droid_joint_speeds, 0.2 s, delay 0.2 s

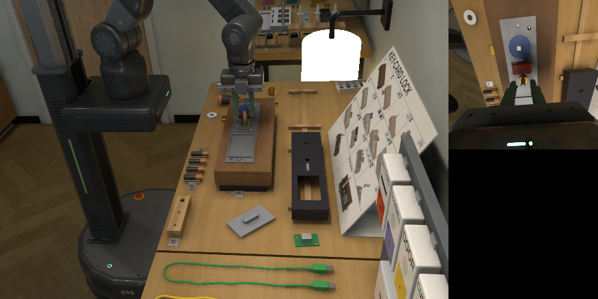R joints 17 39 99 0 43 -107, 461 -190 109, 0 0 -100, 100 0 0, 29. Torso joints 486. Camera 584 -1263 721, -14 81 -56, 99 12 -8

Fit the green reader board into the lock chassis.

[0.35, 0.20, -0.46, 0.06, 0.16, 0.33, 0.71, 0.000]
